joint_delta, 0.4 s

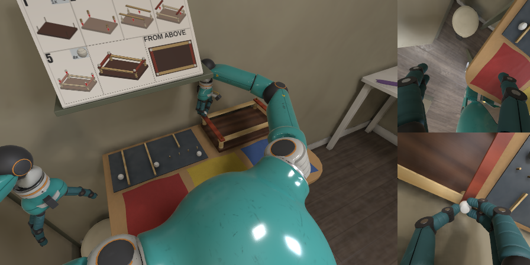R joints 97 70 -53 85 -90 98 105, 581 -298 99, 2 4 -100, -36 93 3, 10, tips 0 -14 144, 12 14 146, -12 12 145. L joints 105 114 -54 134 -61 94 -20, 331 330 184, 1 -1 -100, 34 -94 1, 126, tips 0 75 145, 12 -74 147, -12 -74 147. Torso joints 378. Base. Camera -74 147 719, 61 -38 -69, -55 -84 -3

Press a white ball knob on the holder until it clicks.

R495500499503499496501490t500527484i500478490m500480491 B500500500
